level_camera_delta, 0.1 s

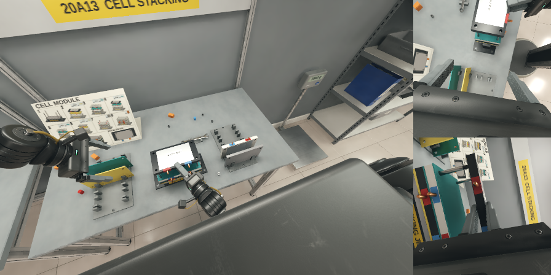R -120 580 269, -70 -2 72, 1 -100 -2, 16. L -340 462 231, 36 90 27, 33 14 -93, 110. Base. Camera 1601, 0 81 59, 100 0 0

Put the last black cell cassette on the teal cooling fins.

R500512500501500500485 L484511512498500499460 B500500500
